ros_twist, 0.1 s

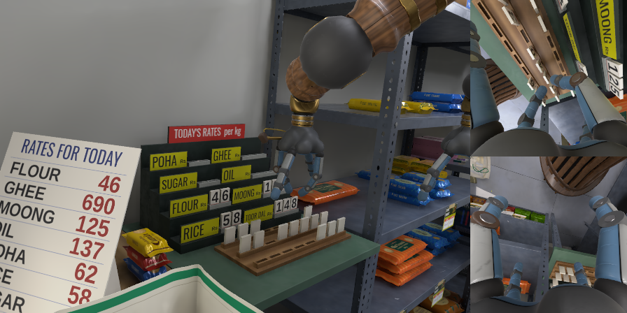R 399 79 181, 0 0 -100, 0 100 0, 195, tips 0 -110 179, 109 0 179, 0 109 179, -109 0 179. L 555 471 147, 0 0 -100, 66 75 0, 16, tips 0 18 179, 146 0 158, 0 -18 179, -146 0 158. Base. Camera -397 847 436, 96 -20 -20, -19 -98 7

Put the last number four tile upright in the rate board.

right_twist: {linear: {x: 0.000, y: 0.000, z: 0.000}, angular: {x: 0.00, y: 0.00, z: 0.00}}
right_gripper: {position: 0.195}
right_thumb: {thumb_x: 0.000, thumb_y: 0.000, thumb_z: 0.000}
right_index: {index_x: 0.000, index_y: 0.000, index_z: 0.000}
right_middle: {middle_x: 0.000, middle_y: 0.000, middle_z: 0.000}
right_ring: {ring_x: 0.000, ring_y: 0.000, ring_z: 0.000}
left_twist: {linear: {x: -0.091, y: 0.012, z: -0.157}, angular: {x: -0.02, y: 0.01, z: -0.99}}
left_gripper: {position: 0.016}
left_thumb: {thumb_x: 0.000, thumb_y: 0.000, thumb_z: 0.000}
left_index: {index_x: 0.000, index_y: 0.000, index_z: 0.000}
left_middle: {middle_x: 0.000, middle_y: 0.000, middle_z: 0.000}
left_ring: {ring_x: 0.000, ring_y: 0.000, ring_z: 0.000}
cmd_vel: {linear: {x: 0.000, y: 0.000}, angular: {z: 0.00}}
